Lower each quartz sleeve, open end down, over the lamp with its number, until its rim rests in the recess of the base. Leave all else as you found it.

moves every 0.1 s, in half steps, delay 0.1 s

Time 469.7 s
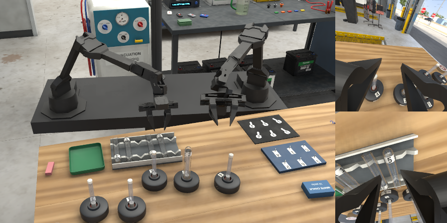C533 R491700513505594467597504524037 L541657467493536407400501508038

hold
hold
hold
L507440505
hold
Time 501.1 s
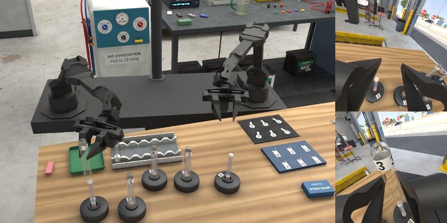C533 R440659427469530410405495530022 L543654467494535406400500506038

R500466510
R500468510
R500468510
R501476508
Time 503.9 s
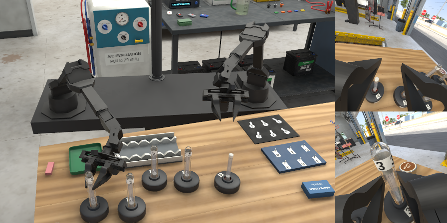C533 R440691427470530409405496530022 L543653467494535406400500506038

hold
hold
hold
hold
R504486499498500500516
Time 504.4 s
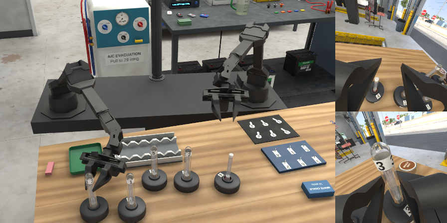C533 R440692427470530409405495530022 L543653467494535406400500506038

R504488499
hold
R504476499
R506450503492500497500
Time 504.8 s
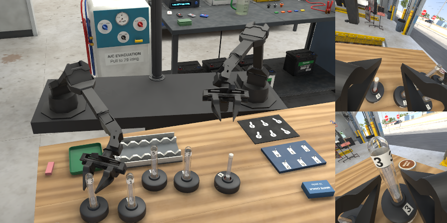C533 R440693427470531410405494530038 L543653467494535406400500506038

R506426509489500494500
R510412522
R512402537491502492500
R512402555501506494500
R511416573513510494500
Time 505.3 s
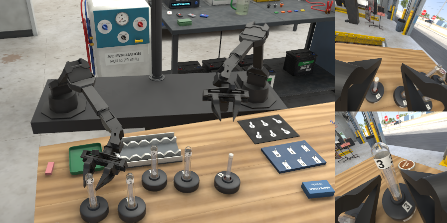C533 R441689430469530410405495531038 L543653467494535406400500506038

R508438591534516494500
R509458605553520489500
R511480616574516487500
R517490621587508481500
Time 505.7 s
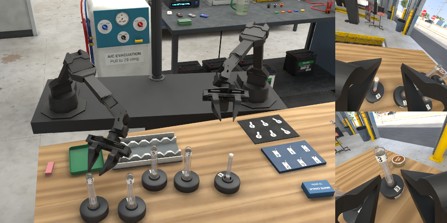C533 R442687442462546420408487536038 L543653467494535406400500506038

R520492622593498478500
R524492622594488474500
R525500618594480473500
R526510613593472470500
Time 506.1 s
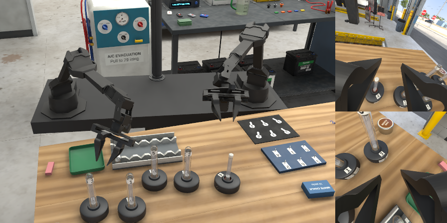C533 R445694462464582456407474526038 L543653467494535406400500506038

R528510605591466470500
R526512600585462469500
R524510590577464469500
R519502577562468471500
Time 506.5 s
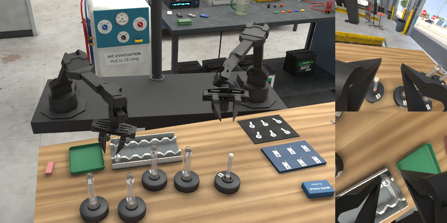C533 R448698480481598500402481496038 L543653467494535406400500506038

R513494553545478478500
R508490534527486485500
hold
hold
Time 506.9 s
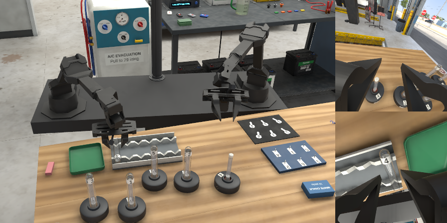C533 R451701491491596528403498478038 L543653467494535406400500506038

hold
hold
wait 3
R502482500497500495500
R504482503495500493500
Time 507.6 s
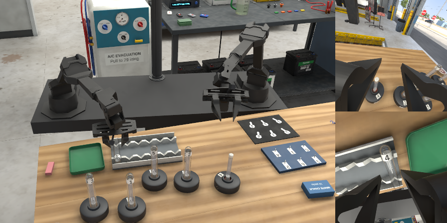C533 R451700492492595530403499477038 L543653467494535406400500506038

R505496507
R504508511
R504516513
R503520515
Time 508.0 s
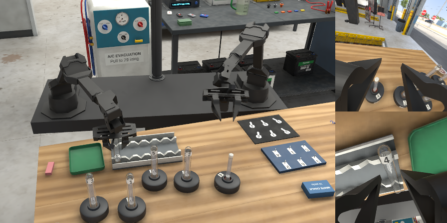C533 R451706493492595531403500477038 L543653467494535406400500506038

R506512513
R507496507
hold
R506470499493498495479
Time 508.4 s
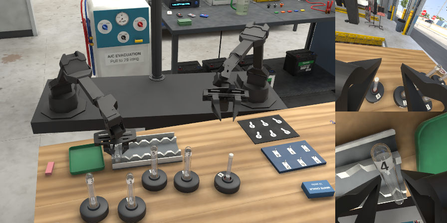C533 R450713495492595531403500477038 L543653467494535406400500506038

R507466497
hold
hold
hold
R507464495493500495493
hold
R507464495493500495504
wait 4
R507456495
R507448495
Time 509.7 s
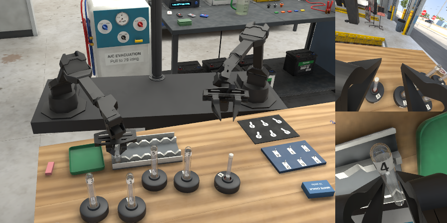C533 R450714496492595531403500477021 L543653467494535406400500506038

R509432496493502495500
R511416494489506496500
R519404495484520499500
R529400495477534502500
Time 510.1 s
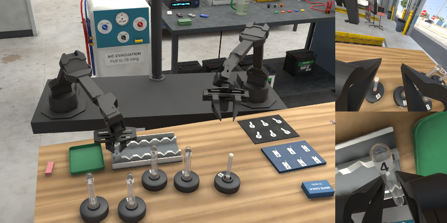C533 R450710496492595531402499479021 L543653467494535406400500506038

R543404496471552505500
R556412494466566506500
R564422497464578506500
R567430498463586503500
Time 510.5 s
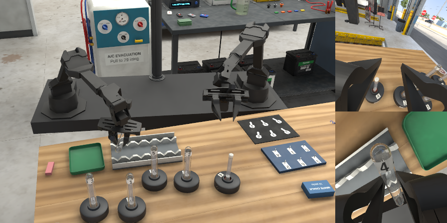C533 R456702496493597523401490512021 L543653467494535406400500506038

R567436500464590499500
R567438502464590497500
R569442502465590494500
R569446502467590492500
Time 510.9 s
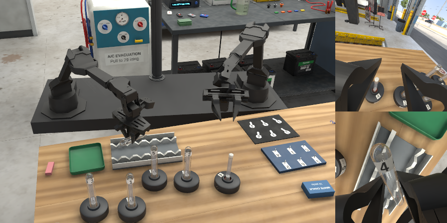C533 R466699496495599510422490562021 L543653467494535406400500506038

R570458507469592490500
R568470508472592489500
R565482510474592487500
R565486512476592485500
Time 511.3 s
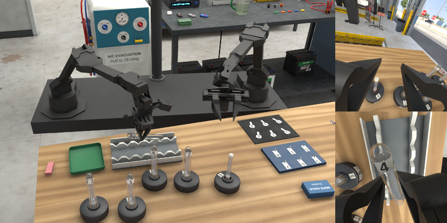C533 R476697498498600497467503594021 L543653467494535406400500506038

R565490512479592484500
R565492514479592480500
R564494516480590478500
R564498518480590476500
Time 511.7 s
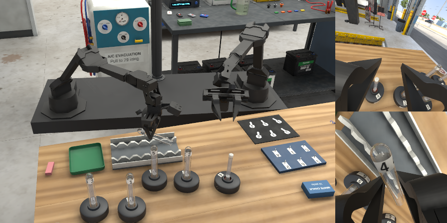C533 R485698501500599486522513597021 L543653467494535406400500506038

R563502520480590474500
R563502520481590470500
R563504522483586469500
R561506523485584469500
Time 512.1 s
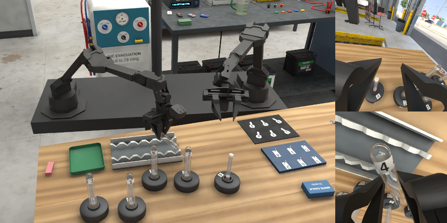C533 R494702504502597476571515569021 L543653467494535406400500506038

R555506522487574469500
R549502521489562472500
R538494515492542478500
R525492509495526485500
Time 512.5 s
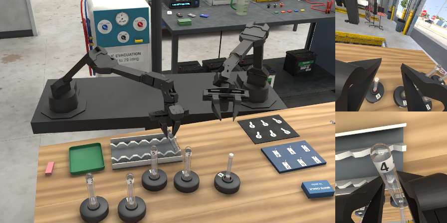C533 R502705508505595470595505532021 L543653467494535406400500506038

R516486501496514491500
hold
hold
hold
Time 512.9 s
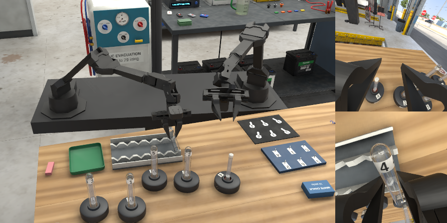C533 R504706509505595468597503523021 L543653467494535406400500506038

R507480497
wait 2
R504486499
R504492499496500497500
R504500501
R504504503498502498500
R504510503
